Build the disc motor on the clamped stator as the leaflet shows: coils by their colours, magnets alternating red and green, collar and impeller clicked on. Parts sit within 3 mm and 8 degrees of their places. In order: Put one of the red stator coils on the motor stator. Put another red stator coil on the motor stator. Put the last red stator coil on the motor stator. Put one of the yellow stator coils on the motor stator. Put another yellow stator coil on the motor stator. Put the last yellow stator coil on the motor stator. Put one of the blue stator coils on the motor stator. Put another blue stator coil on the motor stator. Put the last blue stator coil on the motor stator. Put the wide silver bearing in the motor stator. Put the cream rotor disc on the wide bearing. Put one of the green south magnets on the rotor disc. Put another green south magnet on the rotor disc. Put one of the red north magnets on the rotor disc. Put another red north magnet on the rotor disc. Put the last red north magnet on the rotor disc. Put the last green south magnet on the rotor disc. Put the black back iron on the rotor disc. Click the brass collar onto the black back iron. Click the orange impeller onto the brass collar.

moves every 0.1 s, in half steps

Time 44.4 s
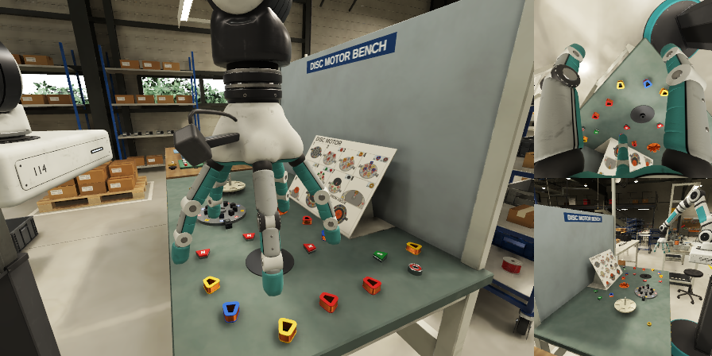C516 R497538320500600500481500598158t500410647i585472647m553573647r447573647l415472647e424408341

R498498498
Ri502499499l498499499
Ri510497495l490497495
Ri519494489l481494489
Ri518494489l482494489
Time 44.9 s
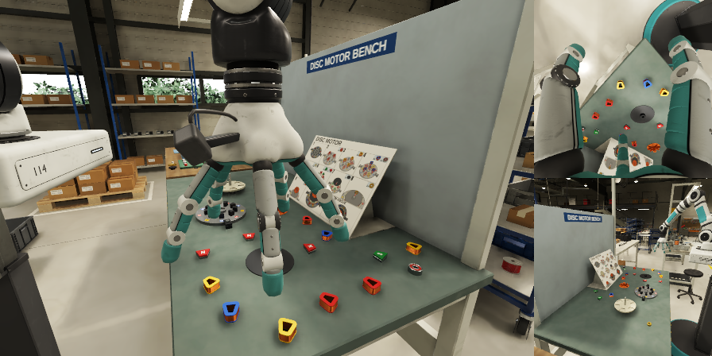C516 R497538320500600500481500598158t500410647i598468640m553573647r447573647l402468640e424408341

Ri516495489l484495489
Ri512496491l488496491
hold
hold
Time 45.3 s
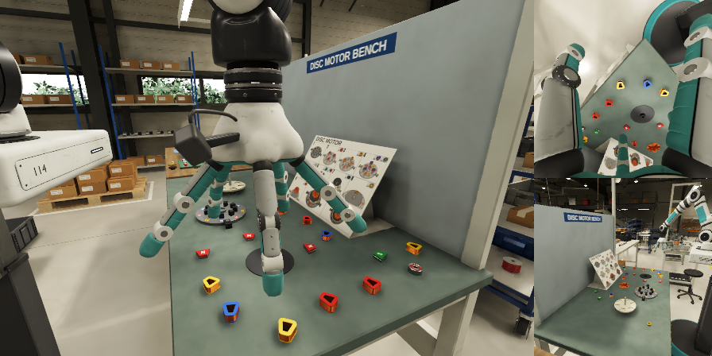C516 R497538320500600500481500598158t500410647i613463629m553573647r447573647l387463629e424408341

hold
R498500502500502500500t500504500m498497500r502497500
R500502502500506500500t500507500m496494500r504494500
R503506504500512500500t500510500m494492500r506492500
R505510507500518500500t500510500m494492500r506492500
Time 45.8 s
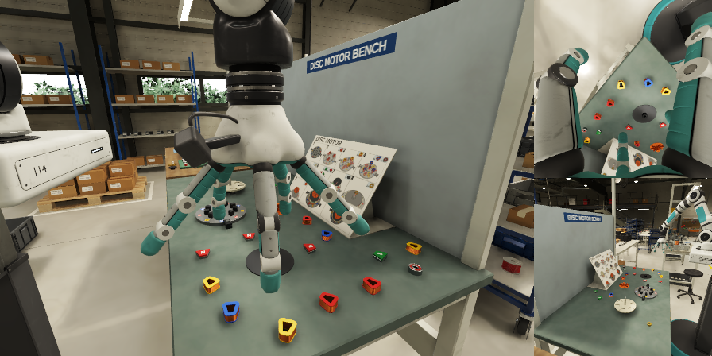C516 R498539321500600500486500599149t500417647i613463629m548567647r452567647l387463629e425408341

R508516513500522500500t500509500m494492500r506492500
R513520514500528498500t500507500m494492500r506492500
R515524516500536498500t500505500m494491500r506491500
R518526519500540500500t500505500m494491500r506491500
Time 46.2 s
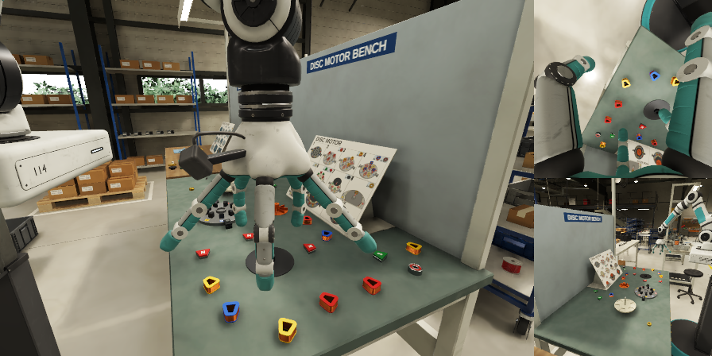C516 R501544324500600500508500600126t500428647i613463629m541557647r459557647l387463629e429411341

R520528521500542500500t500506500m494491500r506491500
R522532522500546500500t500507500m493491500r507491500
R520534523502546498500t500508500m493491500r507491500
R522532522502546498500t500508500m493491500r507491500
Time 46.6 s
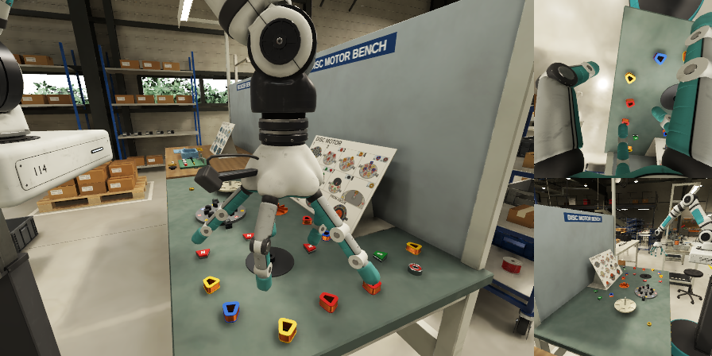C516 R506551329500600500541500591102t500436647i613463629m533546647r467546647l387463629e436415342

R522532520500546500500t500508500m493491500r507491500
R522534520500546500500t500508500m493491500r507491500
R522536522500546498500t500509500m493490500r507490500
R522536522500546498500t500510500m493490500r507490500
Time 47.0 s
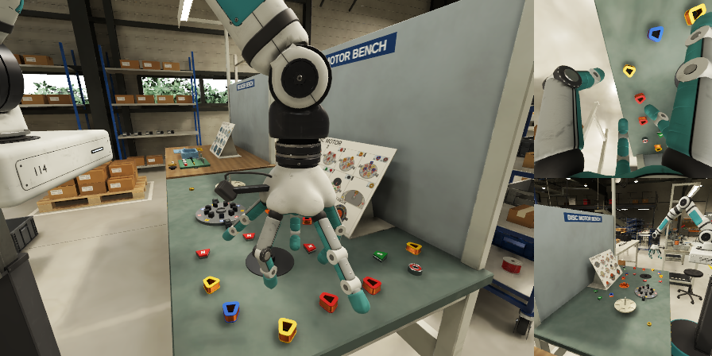C516 R512559334500600500570500571078t500446647i613463629m525535647r475535647l387463629e443421343

R520536521500546500500t500510500m497495500r503495500
R522534520500546500500t500511500m497495500r503495500
R522536520500546498500t500511500m498497500r502497500
R522536522502546498500t500511500
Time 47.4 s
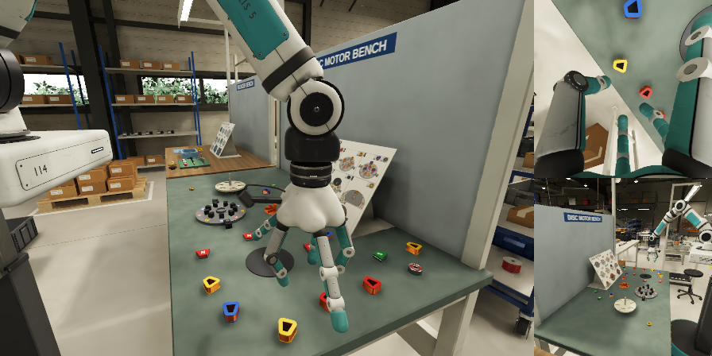C516 R517567339500600499591501542058t500460647i613463629m521528647r479528647l387463629e450427345

R522536522502546500500t500504499m497496499r503496499
R522538522500546500500t500501500m499499500r501499500
R523538524500544498500t500502499m499499499r501499499
R525536524500544498500t500503500m500501500r500501500
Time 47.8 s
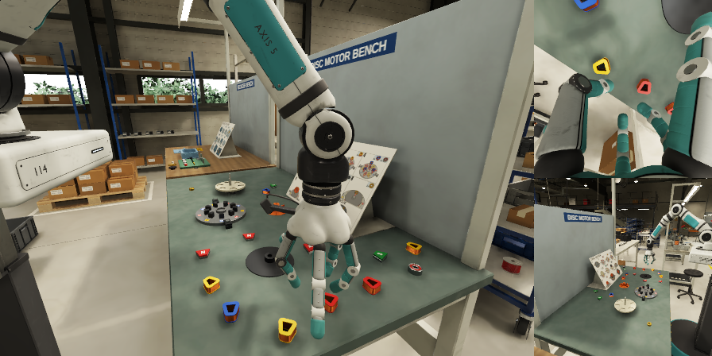C516 R522576344500600500600500508050t500465647i613463629m519526647r481526647l387463629e457435348

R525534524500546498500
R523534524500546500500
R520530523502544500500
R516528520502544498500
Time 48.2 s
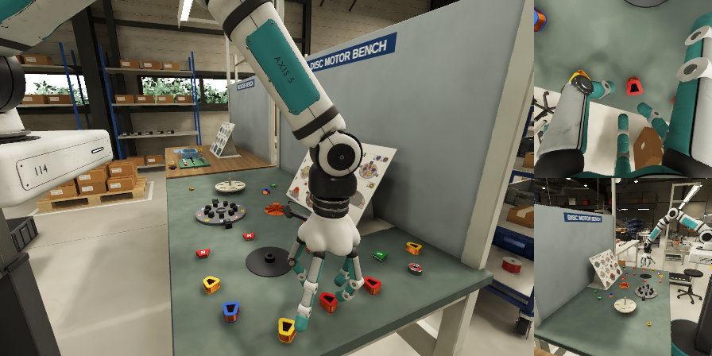C516 R528583350499600500597501474049t500467646i613463629m519527647r481526647l387463629e462443350

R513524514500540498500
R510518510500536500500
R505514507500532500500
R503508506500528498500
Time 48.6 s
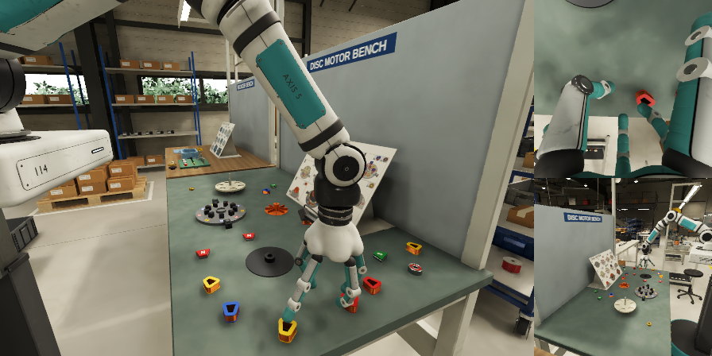C516 R531588352499600500585500448049t500467646i613463629m519527647r481527647l387463629e465447352

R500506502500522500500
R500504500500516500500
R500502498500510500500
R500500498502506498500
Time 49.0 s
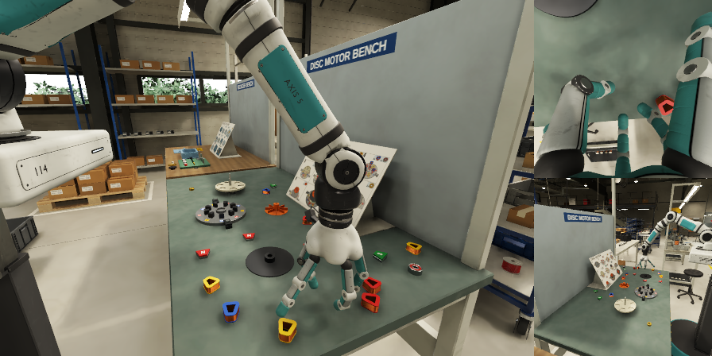C516 R531589353499600499578500437049t500467646i613463629m519527647r481527647l387463629e465449352

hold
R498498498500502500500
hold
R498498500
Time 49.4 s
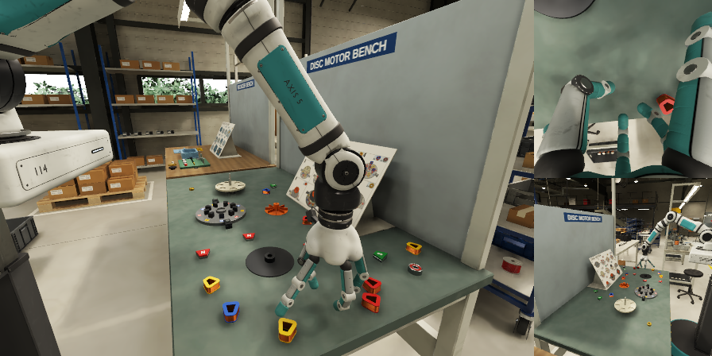C516 R531590353500600500576500435049t500467646i613463629m519527647r481527647l387463629e465449352

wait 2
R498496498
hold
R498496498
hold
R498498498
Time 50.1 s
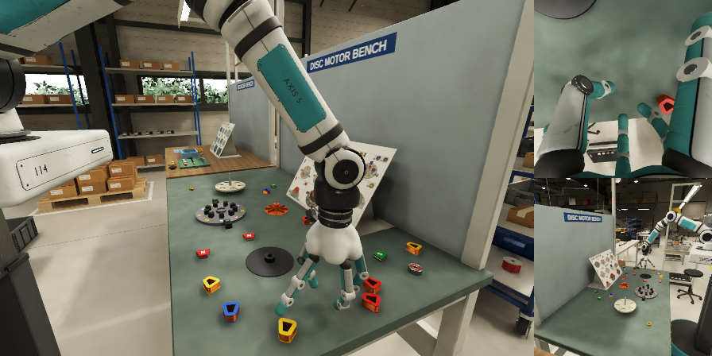C516 R531589353500600500576500435049t500467646i613463629m519527647r481527647l387463629e465448352

hold
R506494499500498500500
R518488499500496500500
R538484499500490500500
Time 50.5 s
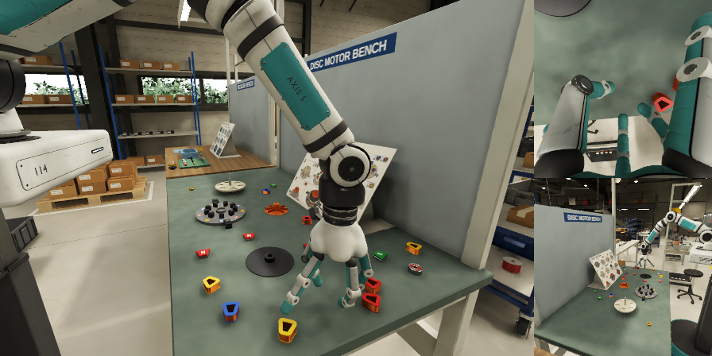C516 R534588353500600500578500437049t500467646i613463629m519527647r481527647l387463629e465449352

R565486501500482500500
R577494498500478500500
R571504498500482500500
R550510495502488498500
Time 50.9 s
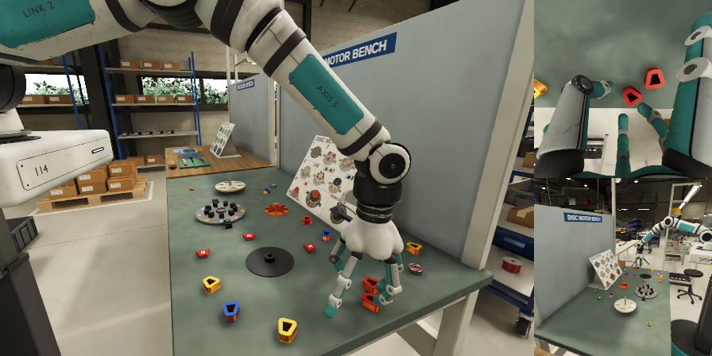C516 R549588353499600500586500449049t500467646i613463629m519527647r481527647l387463629e470459352

R528512497502492498500
R512510498
hold
hold
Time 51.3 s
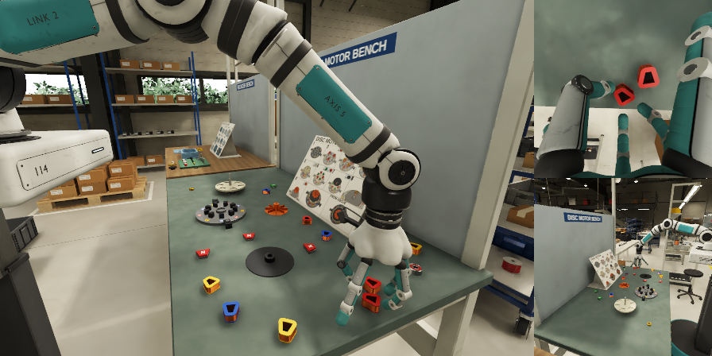C516 R552590352500600500587500451049t500467646i613463629m519527647r481527647l387463629e471464352

hold
hold
R500518498t500503500m498497500r502497500
R502534498498500500500t500507500m496494500r504494500
R500528498t500510500m494492500r506492500
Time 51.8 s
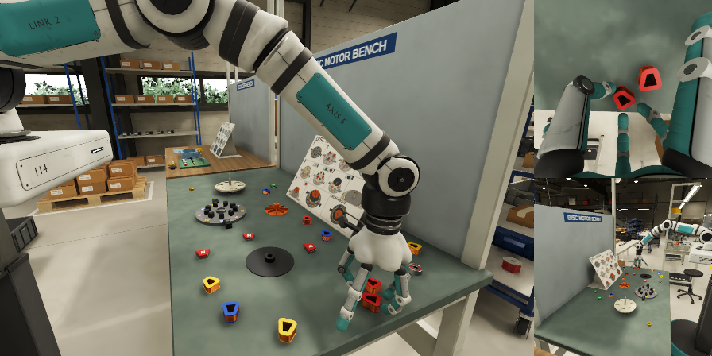C516 R552594352500600500587500451044t500470647i613463629m517524647r483524647l387463629e472468352

R498510500t500505500m497496500r503496500
Rt500502500m499498500r501498500
Rt500504498i499500501m498496498r502497498l501500501
Rt500509496i497501503m495493496r505493496l503501503
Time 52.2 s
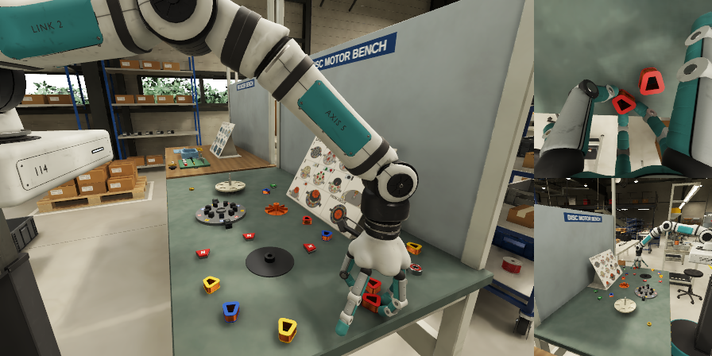C516 R552595352500600499587500451034t500475647i613463629m515521647r486520647l387463629e472469352

Rt500513493i494502506m493490494r507490494l506502506
Rt500512494i493503506r506491495l507503506
R500496498i493502506l507502506
R500494498i494502505l506502505
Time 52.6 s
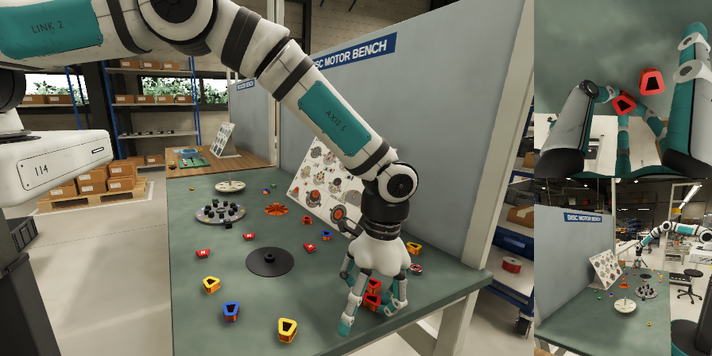C516 R553595352500600499587500451031t500477646i606466635m514520646r486519646l394466635e472469352

R498490498i494502505l506502505
R498480498
R498472500
R493466505
